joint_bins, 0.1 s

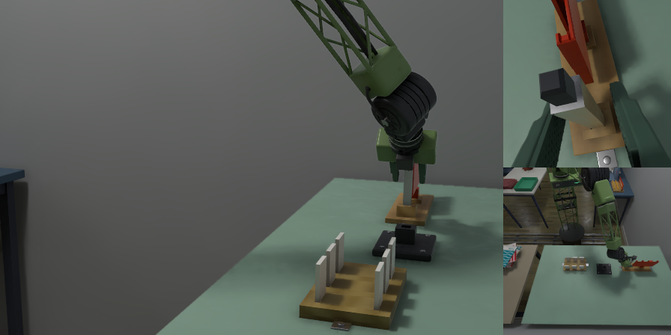R joints -11 78 63 72 41 -120, 1104 353 88, 20 68 -71, 96 -29 0, 43. Torso joints 901. Base. Camera 825 -1015 365, -4 98 -18, 100 4 0

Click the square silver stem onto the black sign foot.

128 128 127 128 128 129 6 128 128 128 128
